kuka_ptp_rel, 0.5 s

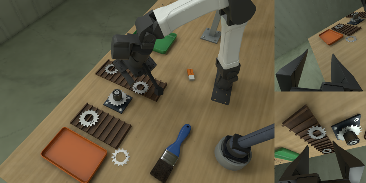R joints 32 14 99 56 112 56, 377 -141 70, 34 -24 -91, 45 89 -6, 75. L joints -62 -13 160 22 15 67, 282 344 108, 88 -41 -26, -48 -69 -55, 75. Camera 188 340 665, 23 -57 -79, -93 -37 -1

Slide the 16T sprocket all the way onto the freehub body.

R: PTP_REL {A1 1.62, A2 -1.82, A3 8.02, A4 -5.02, A5 6.41, A6 15.21}
